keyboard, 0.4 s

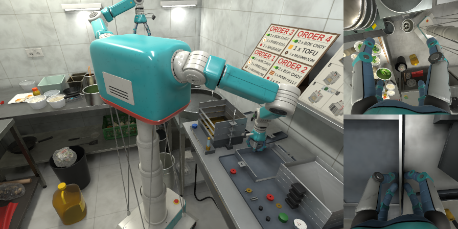R 443 718 812, 1 100 0, 53 0 85, 23, tips 0 -18 123, 19 0 123, 0 18 123, -18 0 123. L -208 210 1403, 0 100 0, 76 0 -65, 126, tips 0 73 123, 73 0 123, 0 -73 123, -73 0 123. Base. Camera 746, -1 52 86, 100 2 0

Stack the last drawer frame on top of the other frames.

R> x10 thumb 0 6 0 index -3 0 0 middle 0 -5 0 ring 5 0 0
